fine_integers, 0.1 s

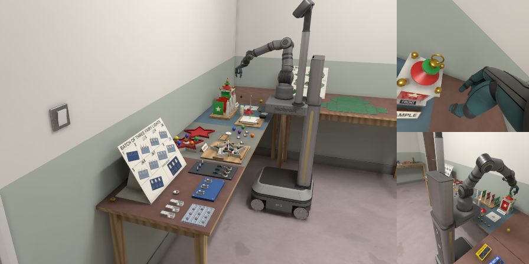R 473 -203 1036, 0 1 -100, 85 -52 -1, 17, tips 12 18 104, 13 60 106, 5 36 62. Base. Camera -189 2567 1640, 32 -87 -37, -94 -35 -1
47281,-20317,103591,-27358,-15270,-6,1720,1241,1836,10444,1312,5990,10572,492,3643,6239,0,0,0

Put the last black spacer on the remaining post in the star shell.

47901,-27603,102699,-28505,-13241,-4,1723,1256,1877,10442,1304,6000,10570,490,3650,6178,9,-14,0
